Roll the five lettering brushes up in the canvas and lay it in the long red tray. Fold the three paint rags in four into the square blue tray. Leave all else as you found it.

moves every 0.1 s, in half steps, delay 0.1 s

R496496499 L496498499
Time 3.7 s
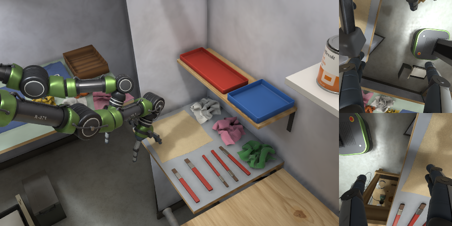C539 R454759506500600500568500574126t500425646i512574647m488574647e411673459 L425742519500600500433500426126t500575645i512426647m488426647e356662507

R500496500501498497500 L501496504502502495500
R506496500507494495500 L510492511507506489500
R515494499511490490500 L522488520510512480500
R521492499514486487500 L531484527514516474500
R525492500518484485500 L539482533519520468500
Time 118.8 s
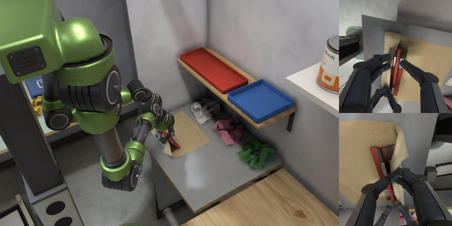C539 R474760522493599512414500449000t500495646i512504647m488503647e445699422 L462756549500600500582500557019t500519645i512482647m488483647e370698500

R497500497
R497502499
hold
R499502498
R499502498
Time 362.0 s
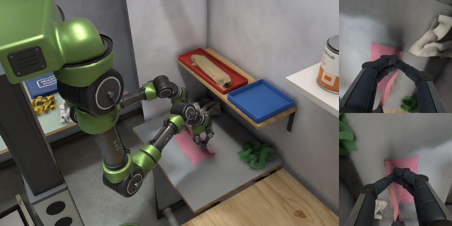C539 R517748500509599506412511454000t500495644i512504647m488504646e446699418 L496748547510599506581488557000t500508644i512496646m488496646e392699510

R473522484 L473522484496502508500
R475522483496502506500 L475524483496502508500
R475524483496502506500 L475524483496502506500
R476524485496500506500 L473524484496502506500
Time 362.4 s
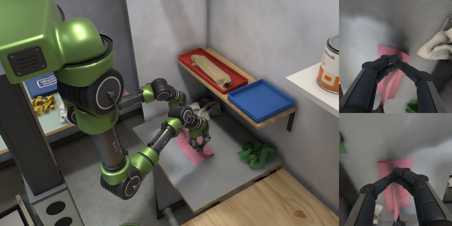C539 R513752498506600504411507455000t500495644i512504647m488504646e445699416 L492752545506600504582493556000t500508644i512496646m488496646e390699509

R476526485498500507500 L474526486496502506500
R476526485498500505500 L476526485496502506500
R476526487498500505500 L478526486498502505500
R479528488498500505500 L481528488498502505500
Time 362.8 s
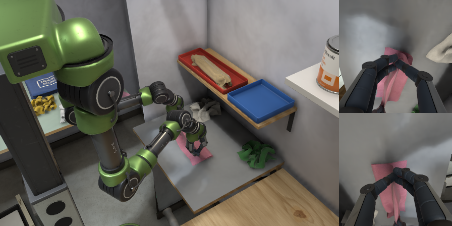C539 R509756496502600502411503455000t500495644i512504647m488504646e443700415 L488756542503600501583497556000t500508644i512496646m488496646e388700509

R487530492498500505500 L487530492498502505500
R494530496 L494532496
R500528500 L501528502
R505522502 L505524502
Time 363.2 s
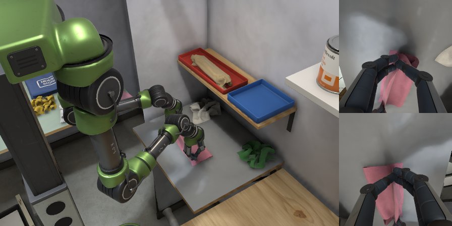C539 R507761494500600501411500455000t500495644i512504647m488504646e443700415 L486761541500600500584500555000t500508644i512496646m488496646e388700509

R505516502 L505514502
R503508501
L500502500
hold
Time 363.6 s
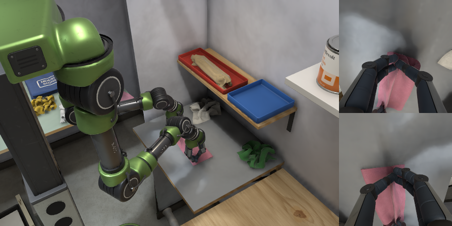C539 R508764495500600501411500455000t500495644i512504646m488504646e444700415 L487763542500600500584500555000t500508644i512496646m488496646e389700509

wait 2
Rt500515491i500487493m500487494 Lt500484492i500512494m500511494
Rt500502497i500500497m500500498 Lt500497497i500499498m500499498
Rt500486501i500515500m500515501 Lt500512500i500485500m500485500
Rt500480502i500519501m500520501 Lt500517501i500480501m500481501
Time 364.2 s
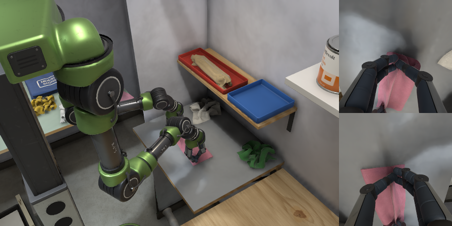C539 R508764495500600501411500455000t500494643i512505646m488505645e444700415 L487764542500600500584500555000t500508644i512495645m488495645e389700509

Rt500480502i500519501m500519501 Lt500517502i500482502m500482502
Rt500490500i500510500m500510500 Lt500509501i500490501m500490501
Rt500497500i500504500m500503500 Li500497500m500496500
Lm500499500
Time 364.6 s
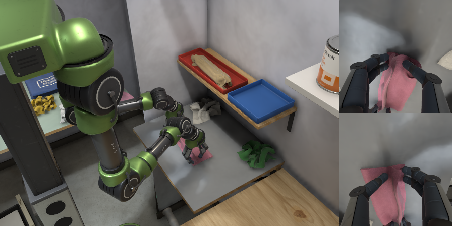C539 R508764495500600501411500455032t500475645i512524646m488524646e444700415 L487764542500600500584500555031t500525645i512476647m488476647e389700509

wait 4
R497484499t500492500i500508500m500509500 L497488499
R498468501t500491500i500509500 L496476501
R499448503500504500500 L494460502
R498440505500510500500 L491450503
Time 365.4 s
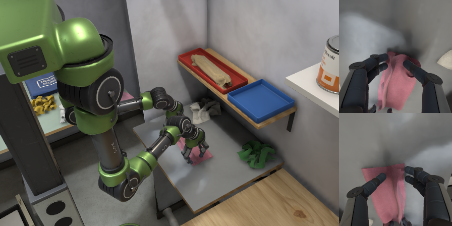C539 R508761495500600501411500455046t500468646i512531647m488531647e444700415 L487762542500600500584500555032t500525645i512477646m488476647e388700509

R496442512500522500500 L482448504
R494452519500534500500 L475448507502498499500
R493462524498542501500 L467452507
R494468525498546501500 L460456508501496497500
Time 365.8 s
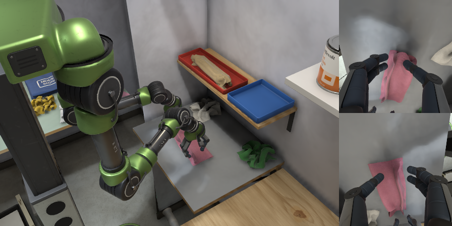C539 R507752497500600501406500466050t500466645i512533647m488533647e446699418 L484754543500600500583499555032t500525645i512477646m488476647e385700508

R495470527498546501500 L458460506501496497500
R495472527499546498500 L454462508501496497500
R494470525499544498500 L454462508503496497500
R494472525500544500500 L454462508503496497500
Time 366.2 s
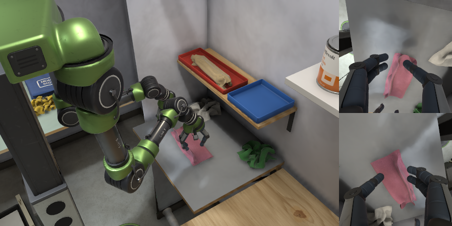C539 R507748502500600500400500491050t500466645i512533647m488533647e449699425 L477747544502600501582498557032t500525645i512477646m488476647e379699506

R493472524498542501500 L456464507503496497500
R495474523498540501500 L460466506501496497500
R494478519498534501500 L466472506501496497500
R496482514500528500500 L474476505
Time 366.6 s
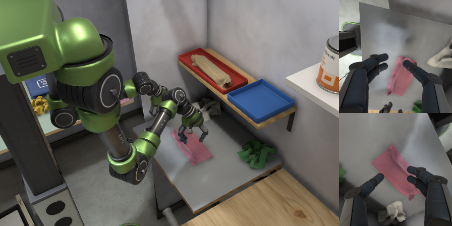C539 R506743506500600500401500515050t500466645i512533647m488533647e451697432 L471742545504600502581496559032t500525645i512477646m488476647e373699503

R497488510
hold
hold
hold
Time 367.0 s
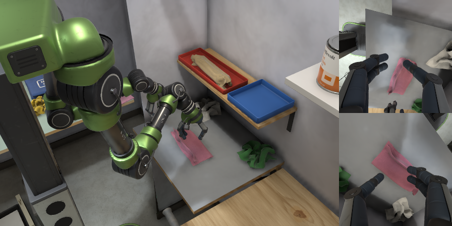C539 R506742507500600500403500524050t500466645i512533647m488533647e452697434 L468739546504600503580495559032t500525645i512477646m488476647e372698503

L497498499
hold
R498502501500506500500 L495498498
R498506505500514500500 L492498494500498500500
R496512512500524500500 L487498494
R493516517500532500500 L482500491
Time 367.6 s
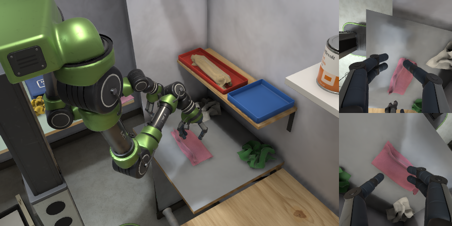C539 R506742508500600500404500528050t500466645i512533647m488533647e453696436 L468739546504600503580495560032t500525645i512477646m488476647e371698502

R493520522500540500500 L478500491
R493522524500544500500 L477500489500498500500
R493522524500546500500 L477498489
R493522524500546500500 L477498489
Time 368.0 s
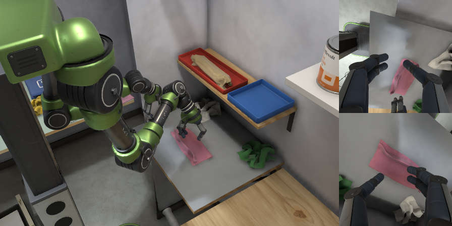C539 R505746512500600500414500551050t500466645i512533647m488533647e455694442 L464739544504600503579495561032t500525645i512477646m488476647e368697501

R492522524500544500500 L475498490500498500500
R492522524500544500500 L475500490
R492522526500544500500 L477500489500498500500
R494522525500546500500 L477500489500498500500
